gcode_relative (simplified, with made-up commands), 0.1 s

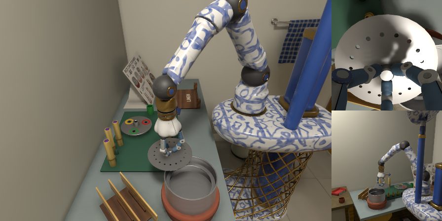R 428 273 195, -2 1 -100, -60 80 2, 16, tips 0 -16 145, 14 8 146, -14 8 146. Camera 396 782 692, 6 -84 -54, -100 -4 -5

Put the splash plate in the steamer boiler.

G91 G1 X-0.5 Y0.9 Z0.0 A-0.1 B-0.1 C0.0 S26.2
